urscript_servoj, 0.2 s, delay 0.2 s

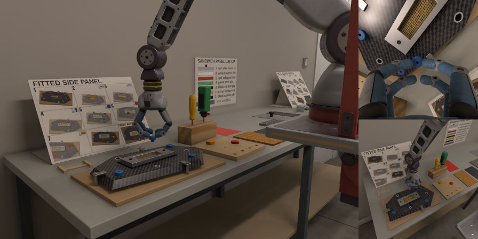R joints -28 44 107 0 28 -14, 678 249 85, 0 0 -100, 75 66 0, 15, tips 18 -16 132, 18 15 132, -18 11 130, -18 -11 130. Torso joints 544. Camera -37 820 311, 71 -68 -18, -69 -72 0
servoj([-0.4805, 0.7755, 1.8726, -0.0018, 0.4897, -0.2402])
rq_move(224)
set_thumb([0.018, -0.016, 0.132])
set_index([0.018, 0.015, 0.132])
set_middle([-0.018, 0.011, 0.130])
set_ring([-0.018, -0.011, 0.130])
set_torso([0.544])

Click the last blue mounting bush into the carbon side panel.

servoj([-0.6110, 0.8653, 1.6648, 0.0000, 0.6009, -0.3135])
rq_move(253)
set_thumb([0.018, -0.013, 0.130])
set_index([0.018, 0.009, 0.129])
set_middle([-0.018, 0.009, 0.129])
set_ring([-0.018, -0.010, 0.129])
